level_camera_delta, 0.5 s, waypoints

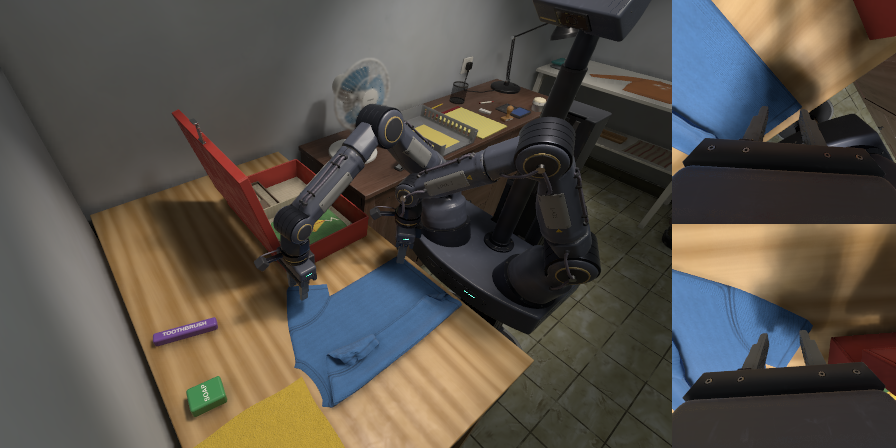R -84 759 608, 0 100 0, -61 0 80, 44. L 204 758 744, 1 100 0, 14 0 99, 44. Base. Camera 802, 1 66 75, 100 -2 0

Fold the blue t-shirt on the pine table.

R500528501 L501529500500500500496 B500500500
